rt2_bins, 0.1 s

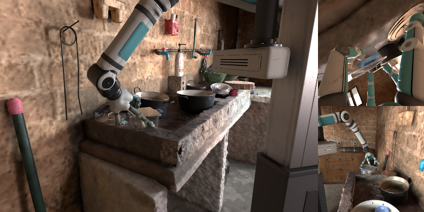R 284 525 129, 66 -36 -66, 53 -40 75, 70, tips 0 -43 146, 111 -36 131, 25 35 147, -26 35 146, -112 -37 129. Camera -536 582 350, 95 -22 -23, -22 -97 0

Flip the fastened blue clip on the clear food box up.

0 131 128 131 126 132 125 142 128 128 128 128 128 128 128 128 128 128 128 128 128 128 128
